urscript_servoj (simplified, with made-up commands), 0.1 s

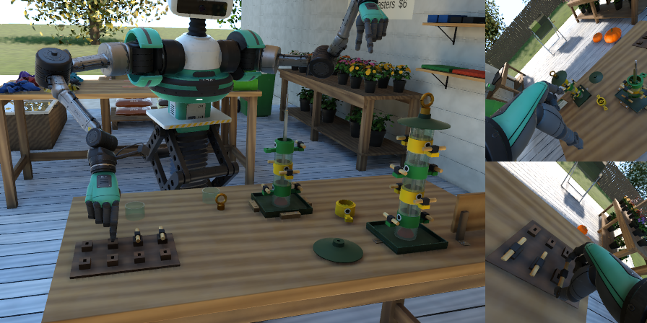R joints 91 80 -111 94 53 -35 56, 519 -472 54, 1 1 -100, 95 -30 0, 38, tips 15 11 124, 15 84 125, 7 44 69, -10 40 61, -21 39 55. L joints 89 41 -24 79 68 -109 -6, 557 301 480, 0 -1 -100, -88 48 0, 72, tips 15 12 123, 15 -106 124, 6 -43 74, -10 -40 66, -21 -39 60. Torso joints 241. Base. Camera 1486 -736 546, -79 52 -31, 54 84 3
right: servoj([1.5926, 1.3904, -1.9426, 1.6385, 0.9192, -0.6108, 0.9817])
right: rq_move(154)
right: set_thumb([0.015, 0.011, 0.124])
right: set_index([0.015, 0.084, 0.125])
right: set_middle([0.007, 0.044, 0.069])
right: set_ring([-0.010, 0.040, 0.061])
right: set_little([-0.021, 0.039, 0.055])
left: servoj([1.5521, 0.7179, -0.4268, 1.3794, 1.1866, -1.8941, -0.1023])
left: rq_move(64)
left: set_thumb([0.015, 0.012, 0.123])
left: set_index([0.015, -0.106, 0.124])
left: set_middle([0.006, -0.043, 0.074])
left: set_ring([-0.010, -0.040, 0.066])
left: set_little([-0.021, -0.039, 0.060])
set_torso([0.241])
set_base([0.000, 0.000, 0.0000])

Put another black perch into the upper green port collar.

right: servoj([1.6183, 1.4118, -1.9086, 1.7388, 0.8915, -0.7056, 1.0210])
right: rq_move(193)
right: set_thumb([0.016, 0.018, 0.124])
right: set_index([0.016, 0.076, 0.125])
right: set_middle([0.007, 0.044, 0.067])
right: set_ring([-0.010, 0.040, 0.059])
right: set_little([-0.021, 0.040, 0.054])
left: rq_move(65)
left: set_index([0.016, -0.106, 0.124])
set_base([0.000, 0.000, 0.0001])
